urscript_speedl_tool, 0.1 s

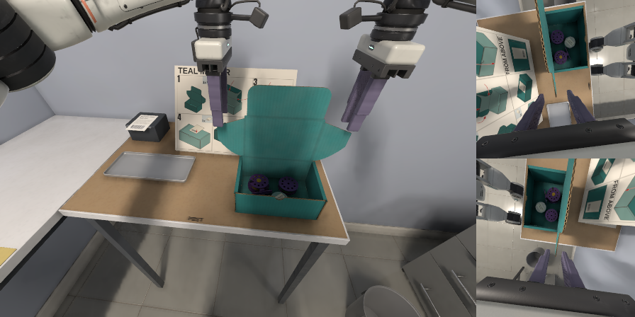R 269 217 380, 0 100 0, 11 0 99, 30. L -44 217 415, 0 100 0, -11 0 -99, 59. Head 10 41. Camera 437, 0 66 75, 100 0 0

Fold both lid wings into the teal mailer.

speedl(in_tool([-0.003, 0.004, 0.096, 0.00, 0.00, 0.00]), a=5) # right
rq_move(205) # right
speedl(in_tool([0.001, 0.002, 0.094, 0.00, 0.00, 0.00]), a=5) # left
rq_move(206) # left
set_head([0.00, 0.00])
